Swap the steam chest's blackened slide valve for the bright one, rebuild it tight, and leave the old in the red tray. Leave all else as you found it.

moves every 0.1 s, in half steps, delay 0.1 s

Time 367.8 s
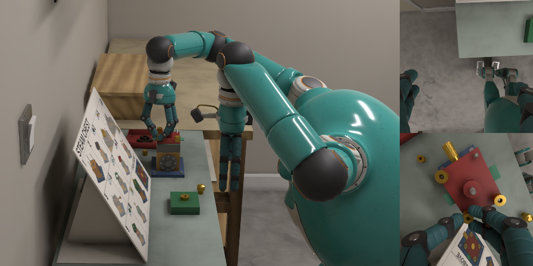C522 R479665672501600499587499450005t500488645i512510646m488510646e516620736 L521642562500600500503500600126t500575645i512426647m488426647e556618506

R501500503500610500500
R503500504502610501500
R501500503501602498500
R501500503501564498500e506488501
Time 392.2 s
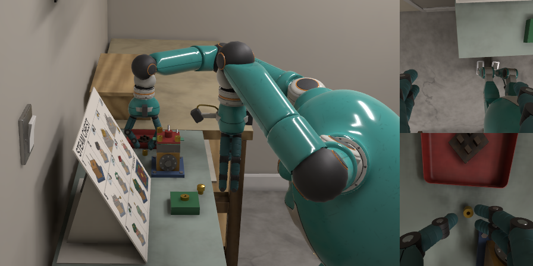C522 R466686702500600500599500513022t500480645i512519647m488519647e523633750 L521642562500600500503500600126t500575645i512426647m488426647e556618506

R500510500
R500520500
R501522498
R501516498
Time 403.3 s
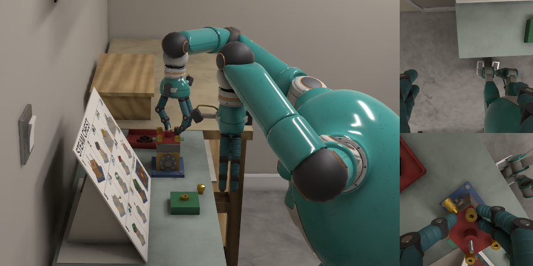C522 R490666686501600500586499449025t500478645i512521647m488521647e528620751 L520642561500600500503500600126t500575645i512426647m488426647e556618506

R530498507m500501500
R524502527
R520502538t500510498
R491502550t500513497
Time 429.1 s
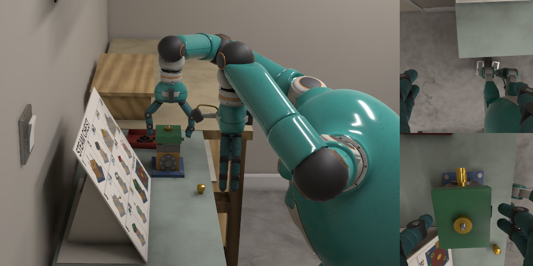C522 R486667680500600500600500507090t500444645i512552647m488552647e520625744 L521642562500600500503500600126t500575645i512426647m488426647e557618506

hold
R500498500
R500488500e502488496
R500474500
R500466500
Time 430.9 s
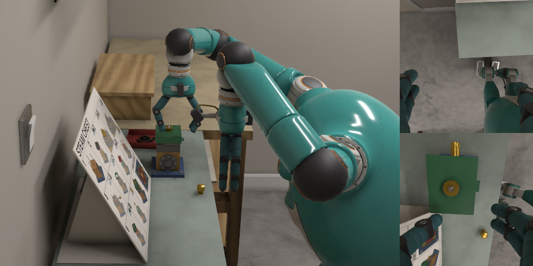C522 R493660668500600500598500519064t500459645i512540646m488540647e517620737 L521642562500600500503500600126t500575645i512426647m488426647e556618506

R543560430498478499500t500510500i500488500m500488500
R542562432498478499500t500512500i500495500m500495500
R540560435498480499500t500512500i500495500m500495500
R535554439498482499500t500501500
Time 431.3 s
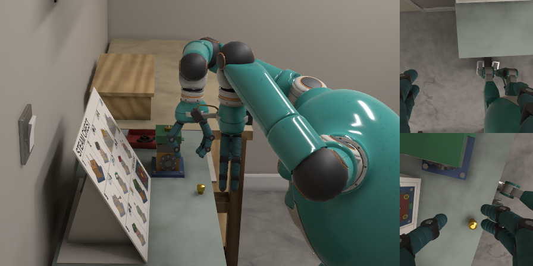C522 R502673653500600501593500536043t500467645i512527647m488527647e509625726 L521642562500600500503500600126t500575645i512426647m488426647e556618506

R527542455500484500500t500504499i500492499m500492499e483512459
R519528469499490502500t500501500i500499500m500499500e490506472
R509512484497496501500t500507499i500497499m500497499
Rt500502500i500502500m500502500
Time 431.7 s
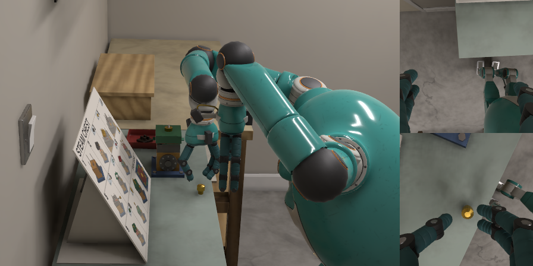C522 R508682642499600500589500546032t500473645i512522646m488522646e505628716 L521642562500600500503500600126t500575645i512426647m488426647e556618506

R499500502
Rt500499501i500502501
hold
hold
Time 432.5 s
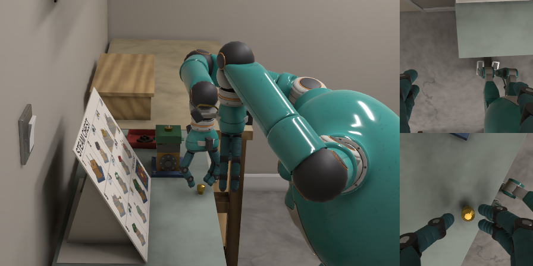C522 R508687642500600500589500546032t500474646i512524647m488524646e505631717 L521642562500600500503500600126t500575645i512426647m488426647e556618506

R500514500
hold
R500500500
hold
Rt500505500i500495500m500497501
Rm500496501
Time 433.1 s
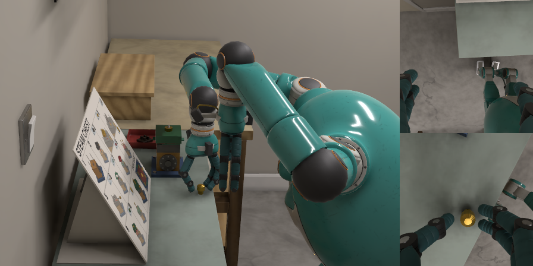C522 R508689642500600500589500546032t500475646i512524647m488524646e504633717 L521642562500600500503500600126t500575645i512426647m488426647e556618506

Rt500506500i500494500m500495500
Rt500506500i500494500m500494500
Rt500505500i500494500m500494500
Rt500505500i500494500m500494500
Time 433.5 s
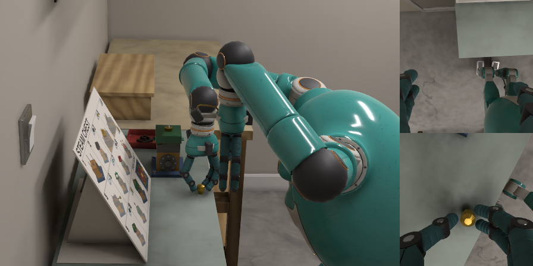C522 R508689642500600500589500546020t500481646i512518647m488519647e504633717 L521642562500600500503500600126t500575645i512426647m488426647e556618506

Rt500505500i500494500m500494500
Rt500501499i500499499m500498499
Rt500506498i500496498m500495498
Rt500511495i500492496m500492496
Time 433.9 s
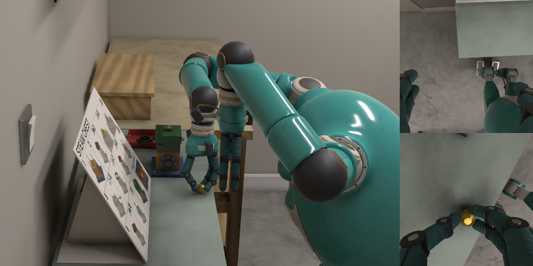C522 R508689642500600500589500546013t500484646i512514647m488515648e504633717 L521642562500600500503500600126t500575645i512426647m488426647e556618506

Rt500514494i500490496m500489496
hold
R500498500
R498488504m500489496
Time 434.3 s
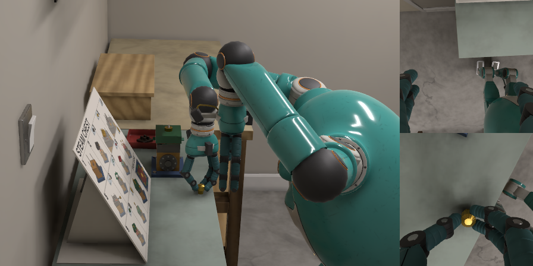C522 R508689642500600500589500546011t500486645i512513646m488515647e504633717 L521642562500600500503500600126t500575645i512426647m488426647e556618506

R493476508500502500500
R488464518500506500500
R478454531500510500500
R472444544501516498500
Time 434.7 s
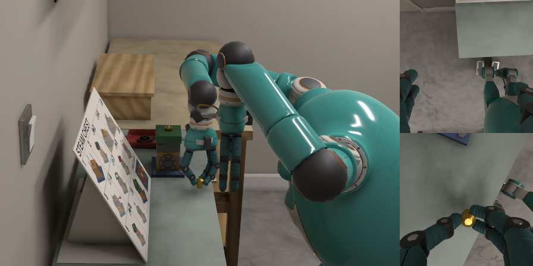C522 R506684644500600499590500544011t500486645i512513646m488515647e505630719 L521642562500600500503500600126t500575645i512426647m488426647e556618506

R466434550502518501500e525464543
R464428553502518501500e528458540
R462426557500520500500
R461430559500520500500
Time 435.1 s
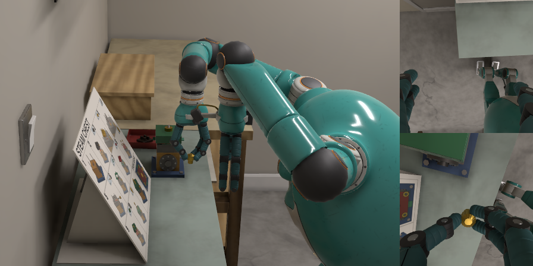C522 R499670655500600500594500533011t500486645i512513646m488514647e511623728 L521642562500600500503500600126t500575645i512426647m488426647e556618506

R460434560502520501500
R458448564502522501500
R458466564500522500500
R463478555500518500500
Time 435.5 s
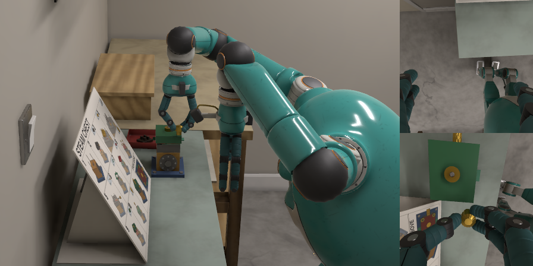C522 R491656668500600500598500517011t500486645i512513646m488514647e516619735 L521642562500600500503500600126t500575645i512426647m488426647e556618506

R473486542502514501500
R485498524502508501500
R493506512500504500500
R498506504e504494502
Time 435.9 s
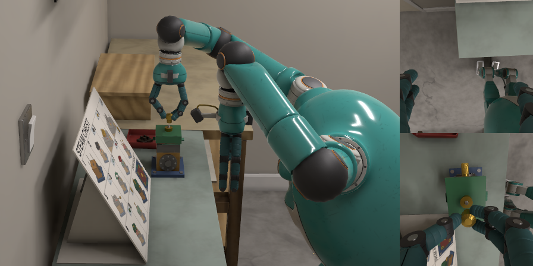C522 R485653677500600500600500507011t500486645i512513646m488514647e519619740 L521642562500600500503500600126t500575645i512426647m488426647e556618506

Re503492499
hold
hold
R498504508499500497500
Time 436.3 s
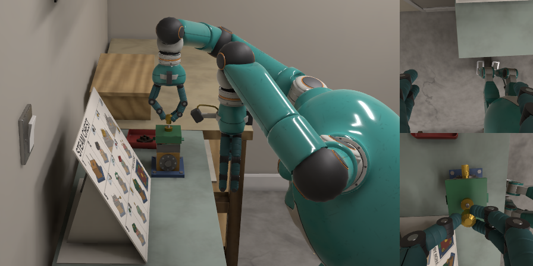C522 R485654678500600500600500506011t500486645i512513646m488514647e520618740 L521642562500600500503500600126t500575645i512426647m488426647e556618506

R500510513497502496500
R501512512
R500510504501500498500
R500506500
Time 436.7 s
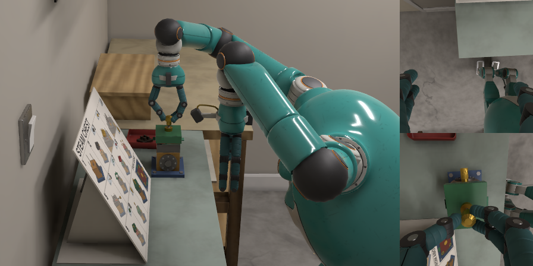C522 R485656680502600498600499505011t500486645i512513646m488514647e520620742 L521642562500600500503500600126t500575645i512426647m488426647e556618506

R498506499
R500504500
hold
hold
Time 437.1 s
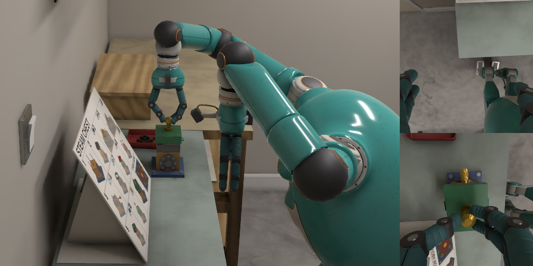C522 R485657680502600499600498505011t500486645i512513646m488514647e520620742 L521642562500600500503500600126t500575645i512426647m488426647e556618506

R500502500500544500500
R501502503500590500500
R501502503500608500500e515484510
R502502501500608500500
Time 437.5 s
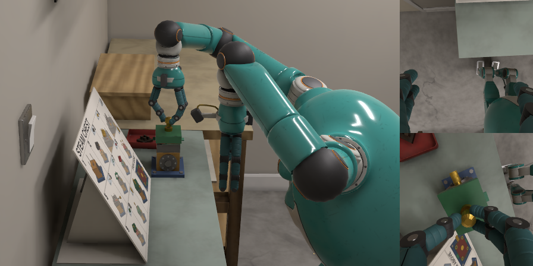C522 R485657680502600498593498463010t500486645i512513646m488514647e521620742 L521642562500600500503500600126t500575645i512426647m488426647e556618506

R502502501502608501500
R502502501502608501500
R502502501502610501500e512482504
R502502501500608500500
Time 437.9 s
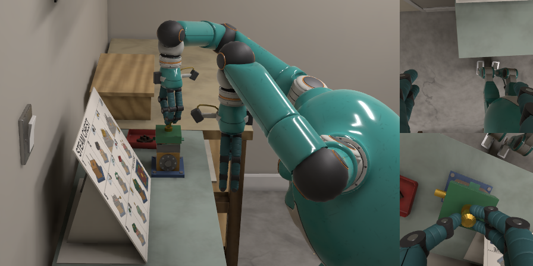C522 R485657680499600498536498407010t500486645i512513646m488514647e523616744 L521642562500600500503500600126t500575645i512426647m488426647e556618506

R502502501500608500500
R502502501500602500500e509486500
R500502500502564501500
hold
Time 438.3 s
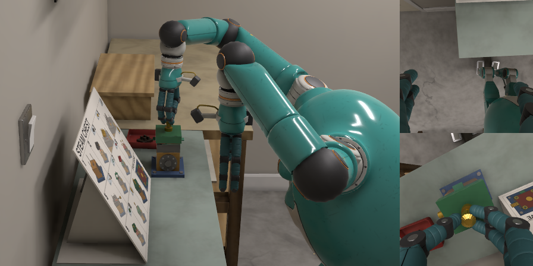C522 R486657680498600498462498407010t500486645i512513646m488514647e525613744 L521642561500600500503500600126t500575645i512426647m488426647e556618506

R499502502500502500500
hold
Rt500509497i500494498m500491497
Rt500503499i500498499m500497499
Rt500499500i500501500m500501500
Rt500498500i500502500m500502500
Rt500497500i500503500m500503500
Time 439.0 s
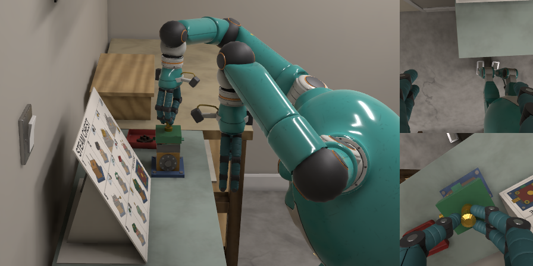C522 R486657680498600499459498409013t500484645i512514646m488516647e525612744 L521642562500600500503500600126t500575645i512426647m488426647e556618506

Rt500496500i500504500m500504500
R499500502t500493500i500509500m500508500
Rt500494500i500510500m500506500
Rt500495500i500506500
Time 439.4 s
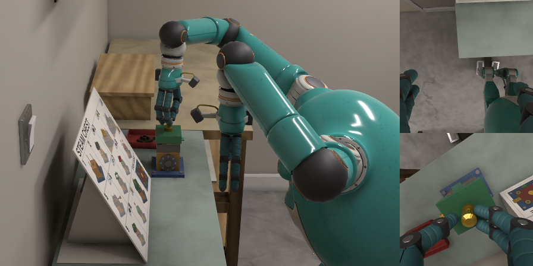C522 R485657681498600499459498409025t500479645i512520646m488522647e525612744 L521642562500600500503500600126t500575645i512426647m488426647e556618506

Ri500502500m500501500
hold
R499500497
R497500496
hold
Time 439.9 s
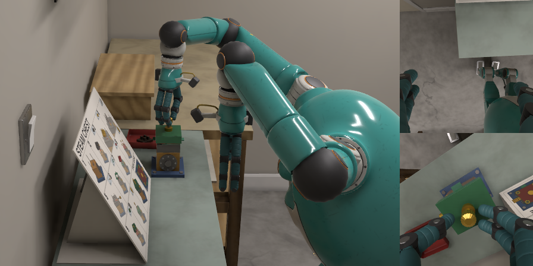C522 R485657680498600499459498409031t500475645i512524646m488524647e525612744 L521642562500600500503500600126t500575645i512426647m488426647e556618506

hold
hold
R489500499501500498500
R478500495503500495500
R475500484
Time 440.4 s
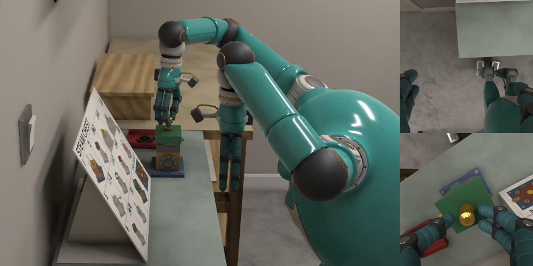C522 R484657680498600499459498409031t500475645i512524646m488524647e524612743 L521642562500600500503500600126t500575645i512426647m488426647e556618506

R482500474
R502500476
R520500479
R533500477t500507499
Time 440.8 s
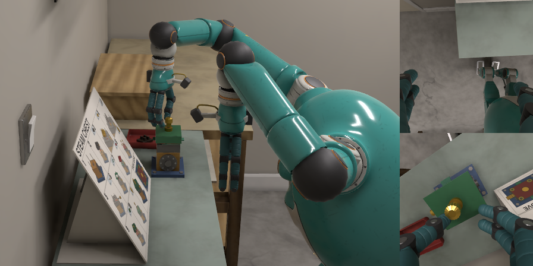C522 R481657677500600500459501409037t500470646i512524646m488524647e521612738 L520642562500600500503500600126t500575645i512426647m488426647e556618506

R536500483t500511498
R525500525t500513498e526496532
R507500570t500511498
R492500566t500503499
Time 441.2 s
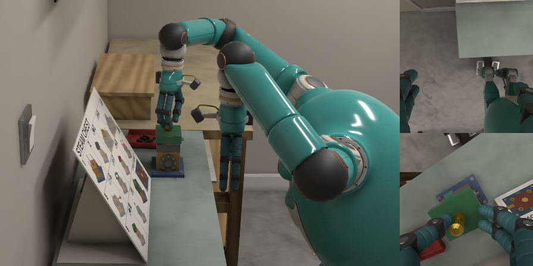C522 R487657677500600500459500409031t500476645i512524646m488524647e523612741 L521642561500600500503500600126t500575645i512426647m488426647e557618506

R479500534t500498500
R471500520t500496501i500494500m500494499
R468502512i500488499m500497499
R477504471i500486498
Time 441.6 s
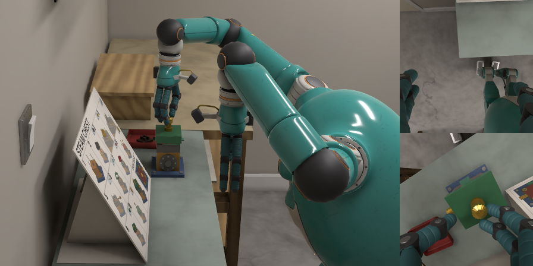C522 R484657685500600499459499409035t500477645i512534648m488524647e526613745 L521642561500600500503500600126t500575645i512426647m488426647e557618506

R490502431i500487497
R508498436i500495499e478486461
R523498467i500501500m500501500
R535500478i500504501
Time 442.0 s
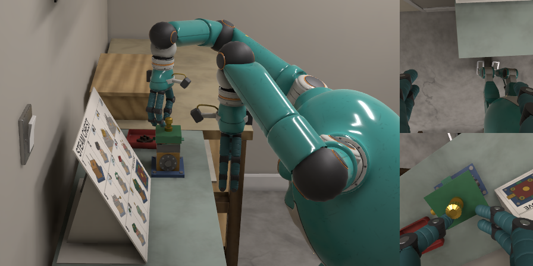C522 R481657677500600501459501409033t500471646i512520646m488523646e521612738 L520642562500600500503500600126t500575645i512426647m488426647e556618506

R536500483t500510498
R523500524t500512498
R508500568t500510498
R492500566t500503499
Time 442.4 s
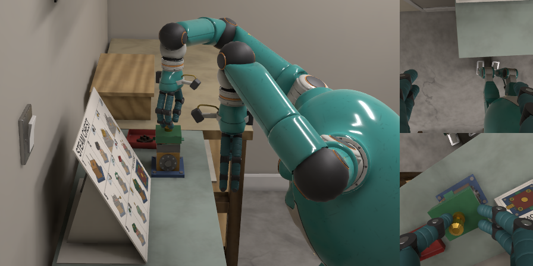C522 R487657676500600500459500409031t500475646i512523647m488524647e523612741 L521642561500600500503500600126t500575645i512426647m488426647e557618506

R479500534t500498500
R471502520i500495499m500494499
R467504514i500489498
R476504473i500487498m500499500e477492467
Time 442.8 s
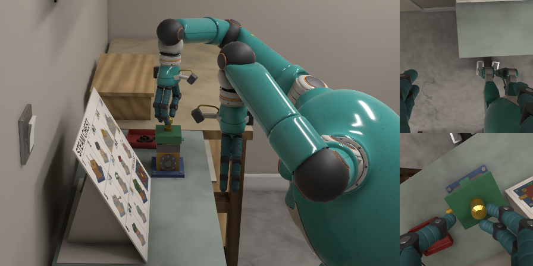C522 R484657685500600499459499409035t500477645i512533648m488525647e526614745 L521642561500600500503500600126t500575645i512426647m488426647e557618506

R490502431i500488497e467486448
R508498436i500496499
R523500467i500501500
R535500478i500503501
